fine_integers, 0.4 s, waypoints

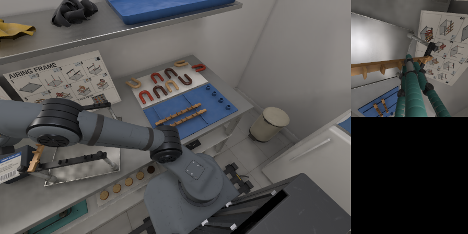R 519 433 185, 52 -18 -84, 67 70 27, 20. Base. Camera 4 132 668, 51 -30 -81, -50 -87 0
51936,43321,18452,10394,23415,681,1953,0,0,0

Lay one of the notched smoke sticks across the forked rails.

52165,43301,17829,10247,23083,736,1086,1,-10,0
